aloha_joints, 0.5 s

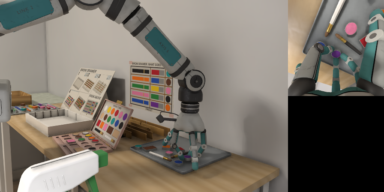R joints 12 57 77 0 46 -5, 684 -127 23, 0 0 -100, 99 -11 0, 25, tips 0 -20 146, 108 -35 133, 12 17 146, -12 16 146, -107 -35 133. Torso joints 680. Base. Camera 178 -809 347, 44 88 -15, 90 -44 2
[0.204, 0.992, 1.344, 0.005, 0.807, -0.093, 0.16, 0.000, -0.020, 0.146, 0.108, -0.035, 0.133, 0.012, 0.017, 0.146, -0.012, 0.016, 0.146, -0.107, -0.035, 0.133, 0.680, 0.000, 0.000, 0.000]

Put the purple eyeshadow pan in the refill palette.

[0.171, 0.761, 1.683, 0.004, 0.694, -0.397, 0.06, 0.000, -0.017, 0.145, 0.100, -0.032, 0.140, 0.011, 0.014, 0.145, -0.010, 0.014, 0.145, -0.099, -0.033, 0.140, 0.680, 0.000, 0.000, 0.000]
